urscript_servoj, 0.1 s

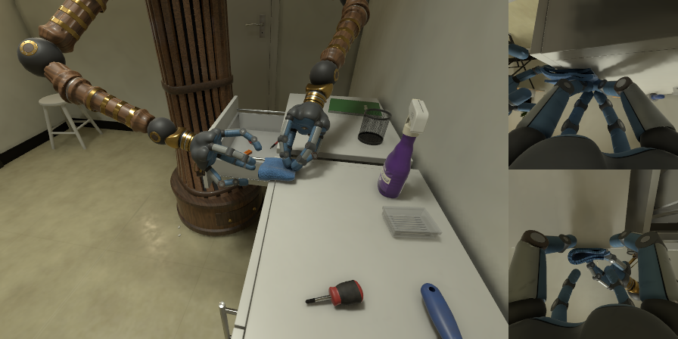R joints 80 57 -126 102 48 7 -46, 683 -186 809, 72 64 -26, -33 65 68, 88, tips 0 -54 178, 54 0 179, 0 54 178, -54 0 179. L joints 25 78 -117 85 68 -14 -29, 780 -107 835, 36 -67 -66, 36 75 -56, 8, tips 0 14 178, 12 0 178, 0 -14 178, -14 0 178. Torso joints 351. Camera 1188 -504 1223, -67 45 -59, 56 83 -1
servoj([1.3879, 0.9985, -2.1990, 1.7758, 0.8421, 0.1174, -0.8081]) # right
rq_move(140) # right
set_thumb([0.000, -0.054, 0.178]) # right
set_index([0.054, 0.000, 0.179]) # right
set_middle([0.000, 0.054, 0.178]) # right
set_ring([-0.054, 0.000, 0.179]) # right
servoj([0.4446, 1.3687, -2.0452, 1.4910, 1.1811, -0.2388, -0.5029]) # left
rq_move(244) # left
set_thumb([0.000, 0.014, 0.178]) # left
set_index([0.012, 0.000, 0.178]) # left
set_middle([0.000, -0.014, 0.178]) # left
set_ring([-0.014, 0.000, 0.178]) # left
set_torso([0.351])

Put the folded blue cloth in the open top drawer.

servoj([1.3503, 0.9766, -2.1958, 1.7320, 0.8316, 0.1846, -0.8077]) # right
rq_move(137) # right
set_thumb([0.000, -0.055, 0.178]) # right
set_index([0.055, 0.000, 0.179]) # right
set_middle([0.000, 0.055, 0.178]) # right
set_ring([-0.055, 0.000, 0.179]) # right
servoj([0.4451, 1.3672, -2.0443, 1.4911, 1.1775, -0.2394, -0.5024]) # left
set_index([0.013, 0.000, 0.178]) # left
set_middle([0.000, -0.013, 0.178]) # left
